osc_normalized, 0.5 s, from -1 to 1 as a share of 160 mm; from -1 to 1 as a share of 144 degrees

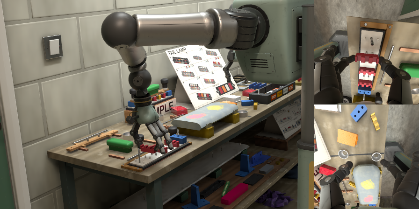R 409 -404 157, 1 1 -100, -100 -1 -1, 68, tips 0 -44 145, 23 102 129, 0 42 146, -23 103 129. L 387 297 63, -5 -1 -100, 100 2 -5, 52, tips 0 36 145, 23 -78 145, 0 -33 146, -23 -79 145. Base. Camera -563 1442 585, 60 -76 -25, -79 -60 -6

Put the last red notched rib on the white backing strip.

[0.000, 0.000, 0.000, 0.000, 0.000, 0.000, -0.10, 0.000, 0.000, 0.000, 0.000, 0.000, 0.000, 0.000, 0.000, 0.000, 0.000, 0.000, 0.000, 0.000, 0.000, -0.013, 0.000, -0.002, 0.000, 0.41, 0.000, 0.000, 0.000, 0.000, 0.000, 0.000, 0.000, 0.000, 0.000, 0.000, 0.000, 0.000, 0.000, 0.000, 0.000]
